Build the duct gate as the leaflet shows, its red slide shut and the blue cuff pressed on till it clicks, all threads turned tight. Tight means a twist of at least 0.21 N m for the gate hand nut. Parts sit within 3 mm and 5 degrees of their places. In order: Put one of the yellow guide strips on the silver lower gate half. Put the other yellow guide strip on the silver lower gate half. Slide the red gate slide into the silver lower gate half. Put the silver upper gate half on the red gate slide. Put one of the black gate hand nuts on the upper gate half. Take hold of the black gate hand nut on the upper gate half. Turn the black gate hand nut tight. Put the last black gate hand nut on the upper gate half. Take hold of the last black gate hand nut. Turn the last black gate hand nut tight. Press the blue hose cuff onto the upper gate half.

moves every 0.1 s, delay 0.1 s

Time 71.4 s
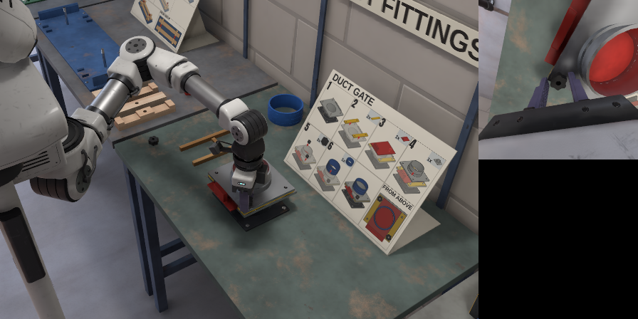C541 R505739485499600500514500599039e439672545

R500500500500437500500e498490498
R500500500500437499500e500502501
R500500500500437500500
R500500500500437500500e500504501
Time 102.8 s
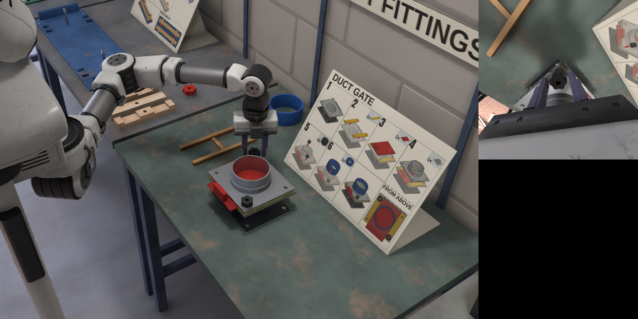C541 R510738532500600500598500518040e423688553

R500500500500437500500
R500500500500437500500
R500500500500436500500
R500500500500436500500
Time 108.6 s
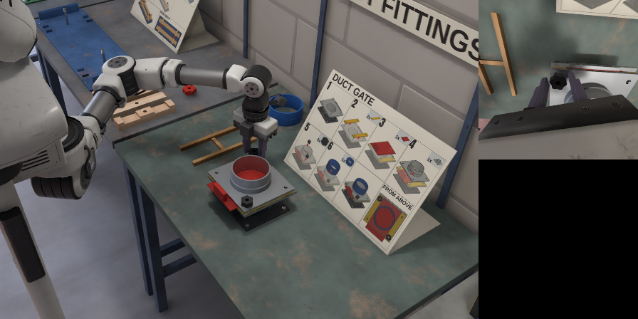C541 R510738532500600500583500445039e423691553

R500500500499437500500
R500501500499436500500
R500500500500436500500
R500500500500437500500
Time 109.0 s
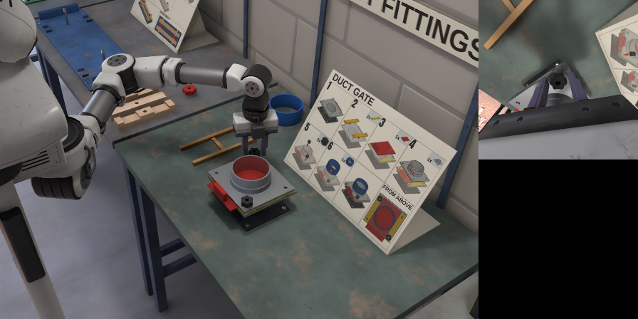C541 R510738532500600500596500529039e423689553

R500500500500437500500e499498500
R500500500500437500500
R500500500500437500500
R500500500500437500500
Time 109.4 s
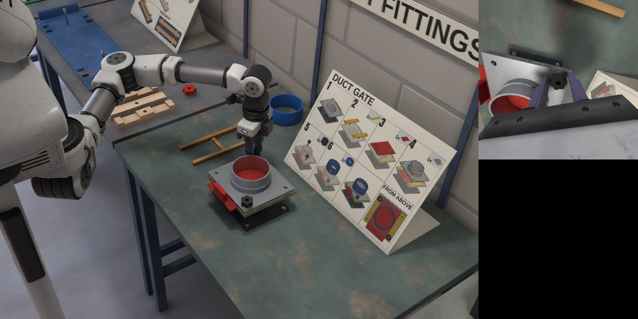C541 R510738532500600500540500592039e423688553

R500500500500436500500
R500500500500436500500
R500500500500437500500
R500500500500437500500
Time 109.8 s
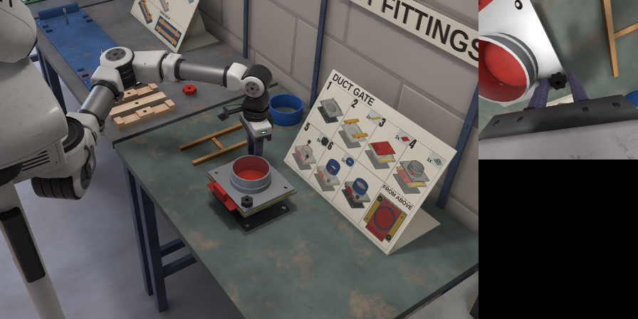C541 R510739532500600500455500589039e423684552

R500500500500437500500e500493499
R500500500500437500500
R500500500500437500500
R500500500500436500500
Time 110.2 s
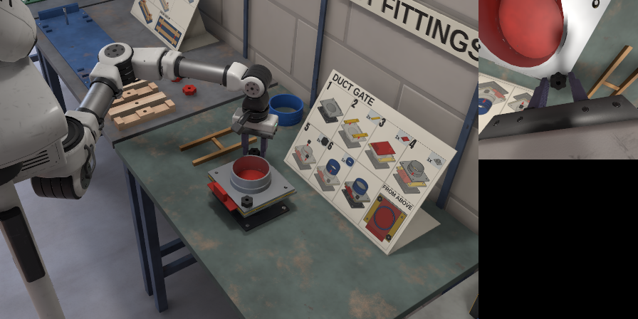C541 R510739532500600500403500523039e423681552

R500500500500440500482
R500500500500461500500
R500499500500484500500
hold
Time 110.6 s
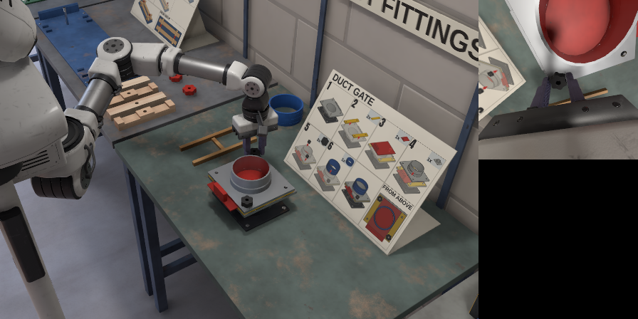C541 R510738532500600500409500458030e422677551

hold
hold
R500500500500522500500
R500500500500545500490e501511502
R500500500500557500500
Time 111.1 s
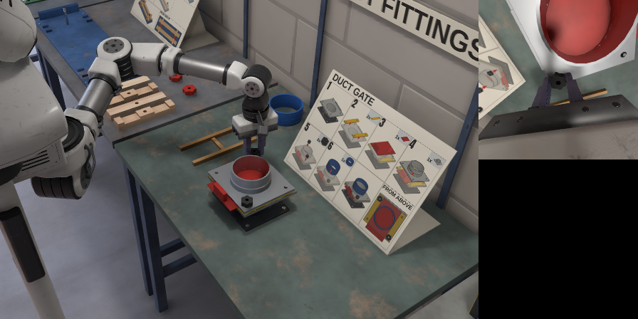C541 R510738532500600500406500465029e422677551

R500500500500558500500
R500500500500558500500
R500500500500559500500
R500500500500559500500
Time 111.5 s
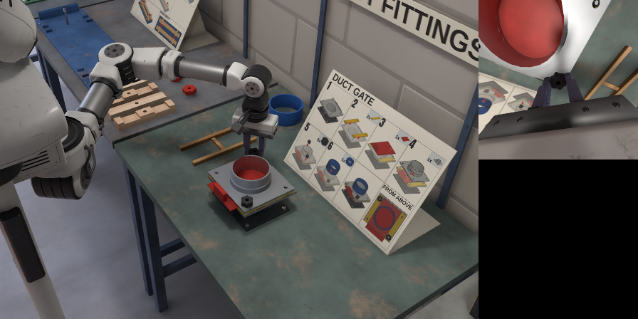C541 R510738532500600500410500543029e423681552

R500500500500559500500
R500500500500558500500
R500500500500558500500
R500500500500558500500e501510501
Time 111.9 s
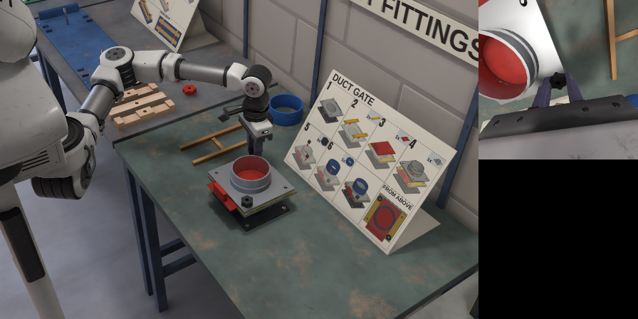C541 R510739532500600500468500595029e423684552

R500500500500559500500
R500500500500559500500
R500500500500558500500
R500500500500558500500
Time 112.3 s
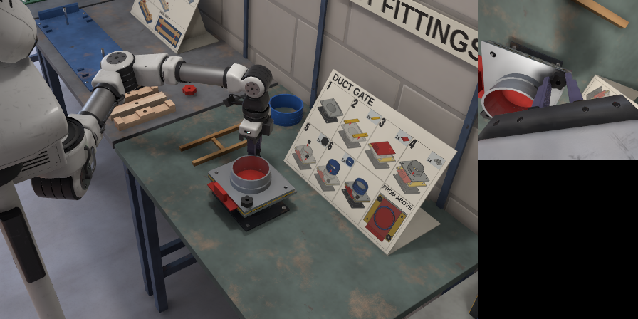C541 R510739532500600500547500588029e423687553

R500500500500558500500
R500500500500559500500
R500500500500559500500
R500500500500558500500
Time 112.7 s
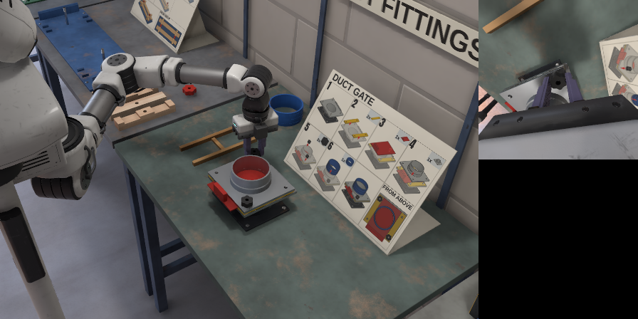C541 R510739532500600500596500528029e423689553

R500500500500557500500
R500500500500553500500
R500500500500547500500
R500500500500535500500
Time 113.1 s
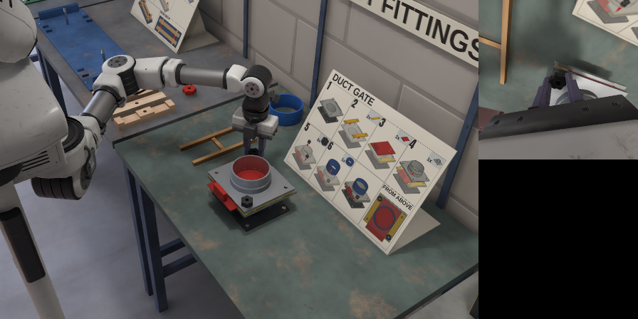C541 R510739532500600500588500453029e423690553

R500500500500524500500e502507500
R500500500500513500500
hold
hold
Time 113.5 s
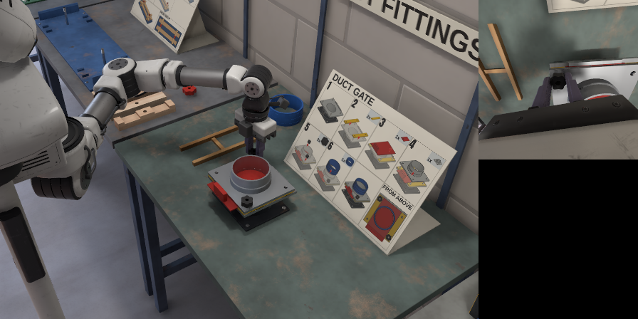C541 R510739532500600500567500426028e424692553

R500500500500502500512
hold
hold
hold
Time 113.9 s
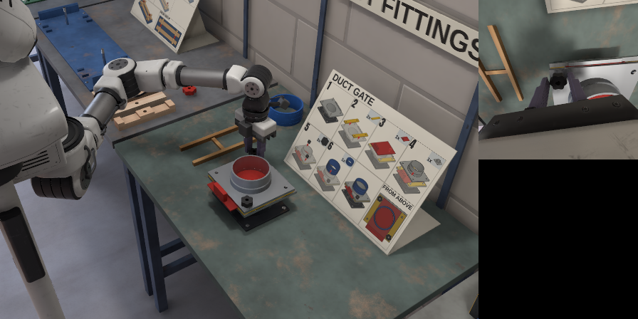C541 R510739532500600500566500425040e424692553

hold
hold
R500495500
R500488500
R500476500
